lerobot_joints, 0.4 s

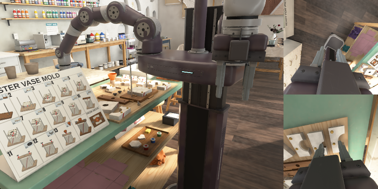R joints 70 62 20 56 2 43 -81, 237 -661 938, 1 3 -100, 17 -98 -3, 47. L joints 20 -6 35 109 0 43 0, 340 288 1156, -1 -1 -100, 35 -94 0, 42. Torso joints 855. Base. Camera 783 425 1307, -69 -64 -34, -67 74 -3
{"right_j1.pos": 70.0, "right_j2.pos": 62.1, "right_j3.pos": 19.6, "right_j4.pos": 56.4, "right_j5.pos": 1.7, "right_j6.pos": 43.4, "right_j7.pos": -81.1, "right_grip.pos": 50, "left_j1.pos": 20.0, "left_j2.pos": -5.8, "left_j3.pos": 35.2, "left_j4.pos": 108.6, "left_j5.pos": 0.3, "left_j6.pos": 42.6, "left_j7.pos": 0.2, "left_grip.pos": 45, "t1.pos": 854.5, "forward.pos": 0.0, "left.pos": 0.0, "turn_left.pos": 0.0}

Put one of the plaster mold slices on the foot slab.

{"right_j1.pos": 70.4, "right_j2.pos": 66.9, "right_j3.pos": 17.6, "right_j4.pos": 51.8, "right_j5.pos": -0.1, "right_j6.pos": 44.0, "right_j7.pos": -80.1, "right_grip.pos": 50, "left_j1.pos": 20.2, "left_j2.pos": -5.7, "left_j3.pos": 35.2, "left_j4.pos": 108.5, "left_j5.pos": 0.3, "left_j6.pos": 42.6, "left_j7.pos": 0.1, "left_grip.pos": 45, "t1.pos": 854.6, "forward.pos": 0.0, "left.pos": 0.0, "turn_left.pos": 0.0}
